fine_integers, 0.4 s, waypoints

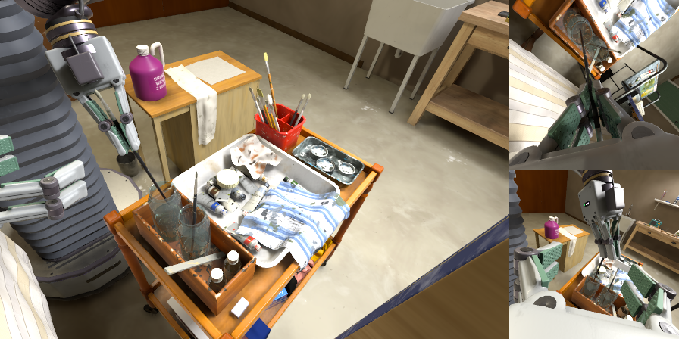R 645 31 1053, -46 84 -28, 88 48 0, 104. L 631 144 1031, 54 2 -84, 26 94 20, 6. Camera 1013 43 1338, -48 52 -71, 67 74 9
64534,3063,105255,-9839,-16540,-7382,10441,63055,14408,103056,4188,25403,1562,621

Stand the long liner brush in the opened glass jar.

64539,3051,105276,-9837,-16538,-7385,10443,62752,15171,95467,4183,25391,1538,42
